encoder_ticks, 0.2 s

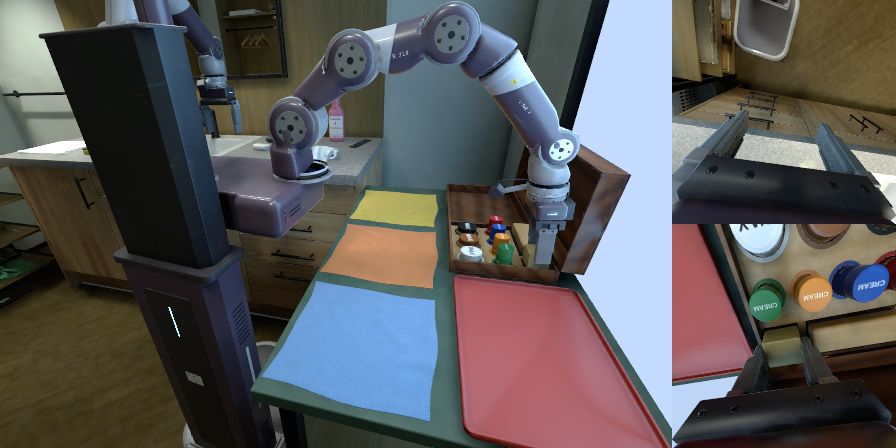R joints 80 47 20 72 -1 34 6, 147 -687 58, 1 -12 -99, 100 8 0, 46. L joints 6 -12 20 123 0 49 0, 307 214 256, -1 1 -100, -10 100 1, 94. Torso joints 701. Base. Camera -540 -509 431, 82 34 -45, 36 -93 -4
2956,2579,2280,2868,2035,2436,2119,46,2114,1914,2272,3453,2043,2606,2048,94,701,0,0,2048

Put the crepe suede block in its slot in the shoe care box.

2957,2582,2281,2867,2035,2433,2117,42,2114,1914,2272,3453,2043,2606,2048,94,701,0,0,2048
